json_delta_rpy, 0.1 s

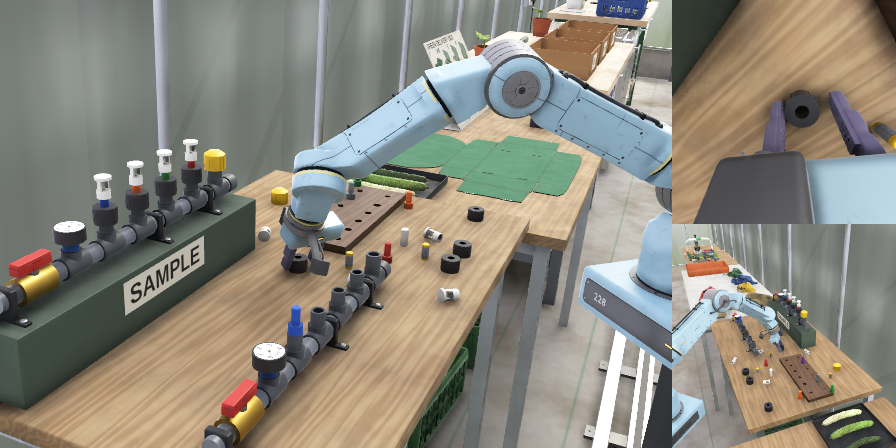R 702 -242 21, 11 -39 -91, -96 -26 0, 45. Base. Camera 1078 882 571, -35 -86 -37, -93 36 5

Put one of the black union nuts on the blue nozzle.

{"arm": {"grip": 0.37}}
